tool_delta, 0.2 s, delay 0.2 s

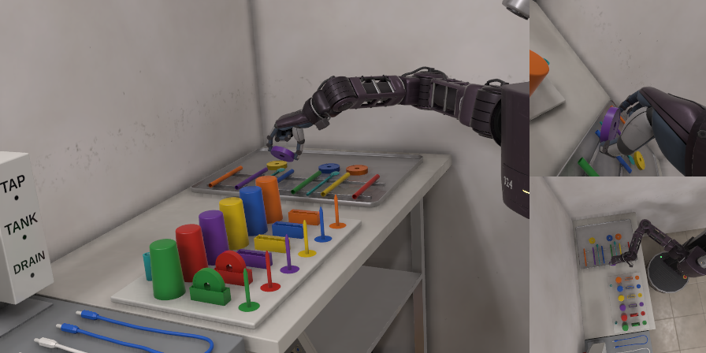R 5 426 1595, -25 94 24, -90 -32 30, 36, tips 13 6 104, 13 71 106, 5 38 53, -9 35 47, -18 35 43. Base. Camera 555, -3 29 96, 100 9 0

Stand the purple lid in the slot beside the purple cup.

R592513454501523510484t501512499i501489499m500500500r500500500l500500500 B500500500
